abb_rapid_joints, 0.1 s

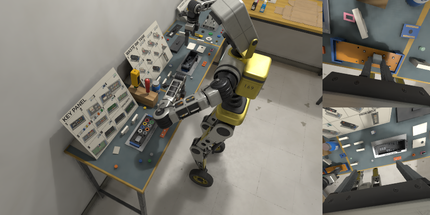R joints 114 54 -93 118 -69 98 -115, 359 -200 1133, 0 0 -100, 0 -100 0, 110. L joints 61 43 -87 130 63 -91 86, 287 127 890, 0 1 -100, 0 -100 -1, 23. Torso joints 462. Base. Camera 6 977 1960, 26 -56 -78, -90 -44 2
T_ROB_R: MoveAbsJ [114.4,53.9,-92.8,118.2,-69.2,98.0,-114.5], vmax, fine, tool0;
T_ROB_R: g_MoveTo 110.0;
T_ROB_L: MoveAbsJ [60.8,43.4,-87.1,130.4,62.8,-90.8,86.4], vmax, fine, tool0;
T_ROB_L: g_MoveTo 23.5;
Set_torso [462.3];
Set_base [0.0,0.0,0.0];

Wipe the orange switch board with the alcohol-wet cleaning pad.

T_ROB_R: MoveAbsJ [114.4,53.9,-92.8,118.2,-69.2,98.0,-114.6], vmax, fine, tool0;
T_ROB_L: MoveAbsJ [60.9,43.4,-86.8,130.6,63.1,-90.8,86.4], vmax, fine, tool0;
T_ROB_L: g_MoveTo 17.5;
Set_base [0.0,-0.1,0.0];
